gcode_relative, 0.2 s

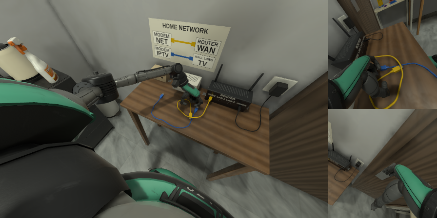R 458 -381 518, 0 0 -100, 100 0 0, 96, tips 15 -12 123, 21 106 124, 4 106 125, -13 107 122, -28 104 102. L 507 110 24, -25 -7 -97, -28 96 0, 24, tips 17 -19 107, 16 -74 107, 6 -44 74, -10 -41 66, -21 -39 60. Base. Head 29 48. Camera 108 38 520, 51 32 -80, 48 -88 -5

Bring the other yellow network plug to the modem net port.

T2 G91 G1 X-1.3 Y3.8 Z-5.1 A0.0 B0.0 C-0.3 S24.8
